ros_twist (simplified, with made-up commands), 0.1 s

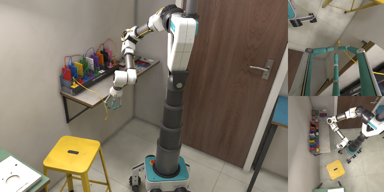R 377 -201 791, 19 -31 -93, 76 -55 34, 20, tips 0 -16 199, 14 8 200, -14 8 199. Base. Camera 324 1204 1737, -10 -85 -52, -100 9 4

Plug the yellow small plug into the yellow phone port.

twist: {linear: {x: 0.003, y: -0.002, z: -0.102}, angular: {x: 0.25, y: -0.11, z: 0.09}}
gripper: {position: 0.020}
thumb: {thumb_x: 0.000, thumb_y: 0.000, thumb_z: 0.000}
index: {index_x: 0.000, index_y: 0.000, index_z: 0.000}
middle: {middle_x: 0.000, middle_y: 0.000, middle_z: 0.000}
cmd_vel: {linear: {x: 0.000, y: 0.000}, angular: {z: 0.00}}
